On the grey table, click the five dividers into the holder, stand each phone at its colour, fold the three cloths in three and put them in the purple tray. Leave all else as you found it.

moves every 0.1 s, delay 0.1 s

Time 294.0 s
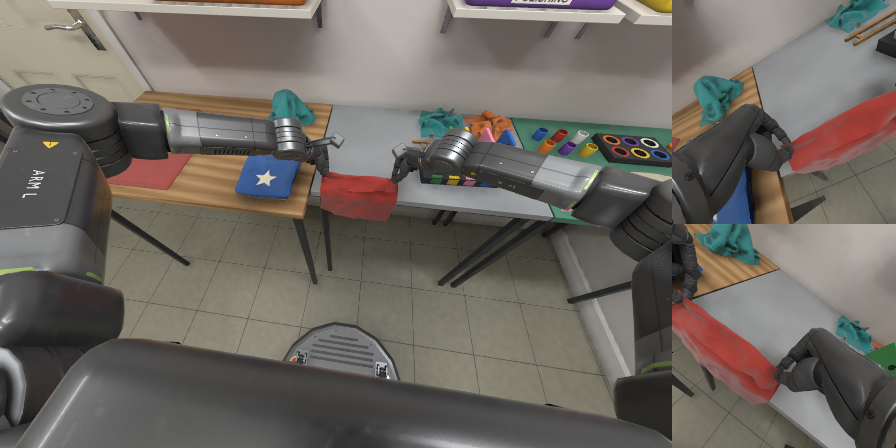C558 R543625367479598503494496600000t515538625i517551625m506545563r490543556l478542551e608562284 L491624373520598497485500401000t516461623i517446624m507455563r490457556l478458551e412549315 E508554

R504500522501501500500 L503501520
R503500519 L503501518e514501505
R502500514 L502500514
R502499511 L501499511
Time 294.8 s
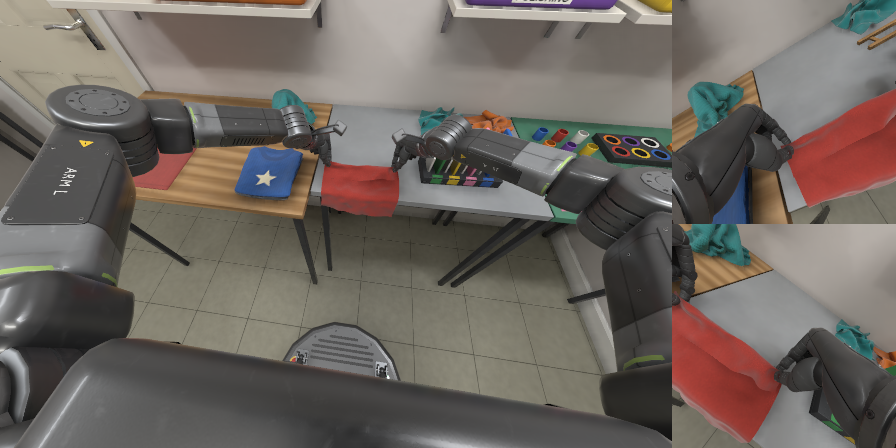C558 R545626380479598503494495600000t515538625i517551625m506545563r490543556l478542551e600563290 L493626385521598497485500401000t516461623i517446624m507455563r490457556l478458551e420550318 E508554

hold
hold
hold
hold
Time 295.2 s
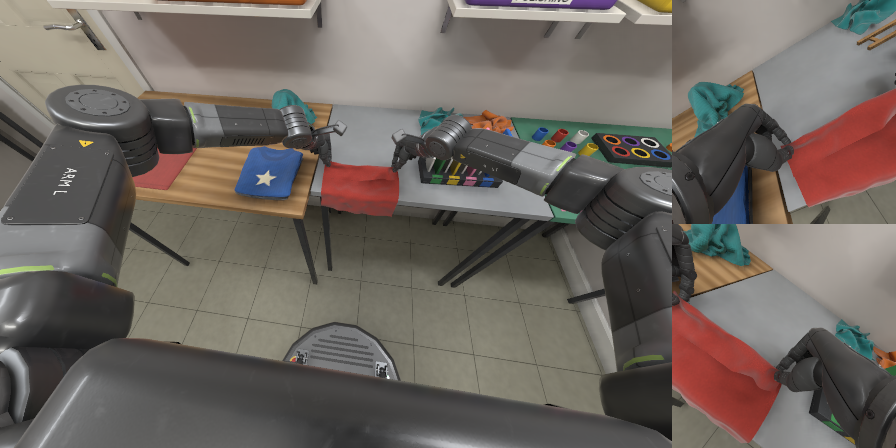C558 R545626380479598503494495600000t515538625i517551625m506545563r490543556l478542551e600563290 L493626385521598497485500401000t516461623i517446624m507455563r490457556l478458551e420550318 E508554

hold
hold
hold
hold
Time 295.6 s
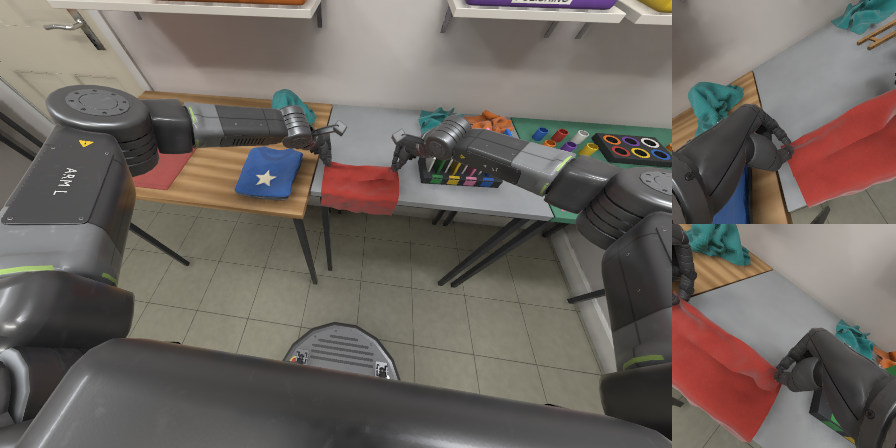C558 R545626380479598503494495600000t515538625i517551625m506545563r490543556l478542551e600563290 L493626385521598497485500401000t516461623i517446624m507455563r490457556l478458551e420550318 E508554

hold
R500500501 L500500502
R501501504 L501501504
R501502508 L502502506
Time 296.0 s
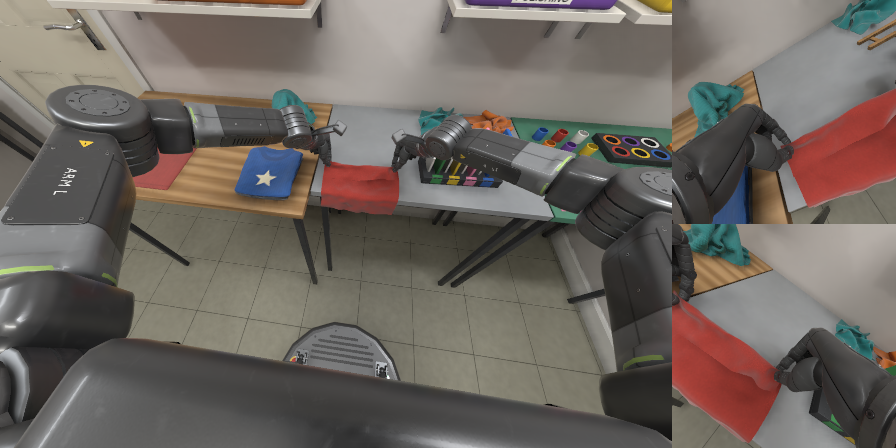C558 R545626380479598503494495600000t515538625i517551625m506545563r490543556l478542551e600563290 L493626386520598497485500401000t516461623i517446624m507455563r490457556l478458551e420551318 E508554

R501502510 L501502508
R501503511 L501503510
R502504512 L501504511
R501504513 L501504511
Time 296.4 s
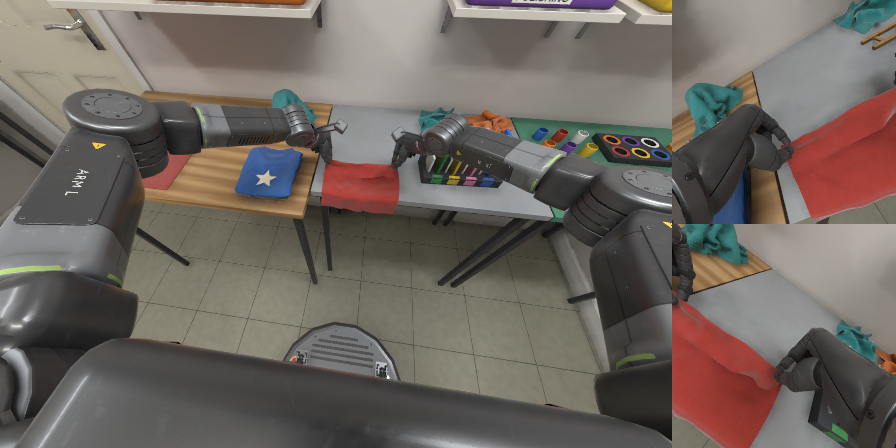C558 R546628384479598503494496600000t515538625i517551625m506545563r490543556l478542551e597564292 L494628390521598497485500401000t516461623i517446624m507455563r490457556l478458551e423552319 E508554

R502504513 L502503511
R502503511 L502503510
R501502510 L501503508
R501501508 L501502506
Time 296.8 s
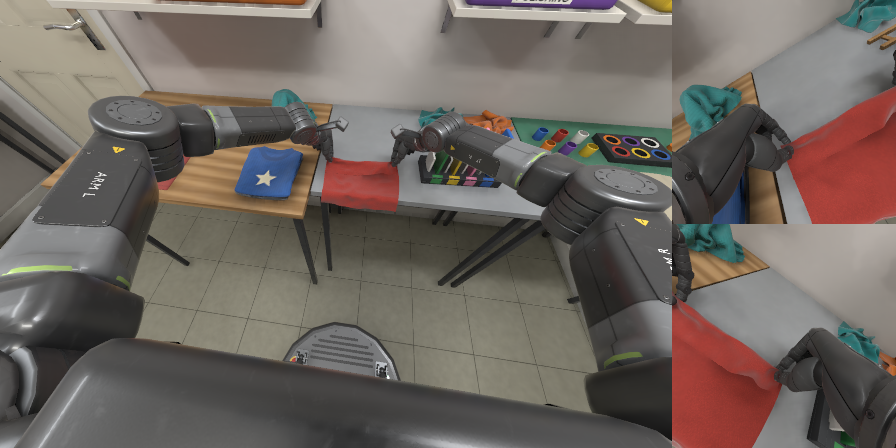C558 R547630390479598503494496600000t515538625i517551625m506545563r490543556l478542551e591566294 L494630395521598497485500401000t516461623i517446624m507455563r490457556l478458551e427555319 E508554

R500501505 L501501505
R501500502
R500499500 L500499500
hold
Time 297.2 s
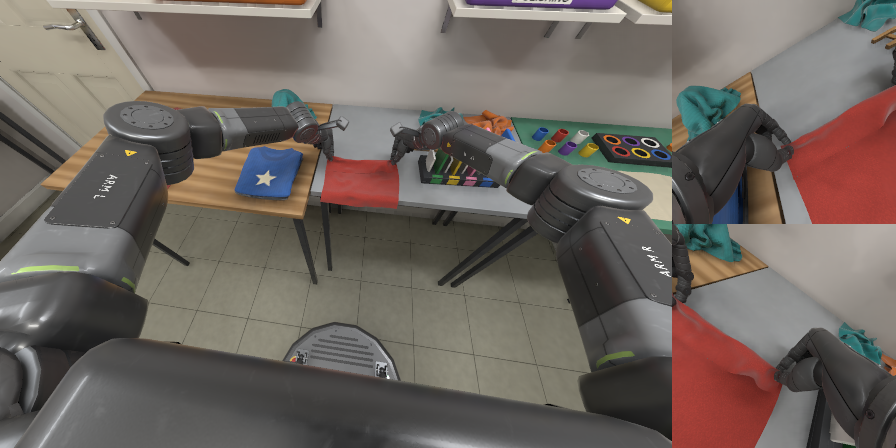C558 R547631393479598503494496600000t515538625i517551625m506545563r490543556l478542551e588568296 L495631397521598497485500401000t516461623i517446624m507455563r490457556l478458551e430557320 E508554

hold
hold
hold
hold
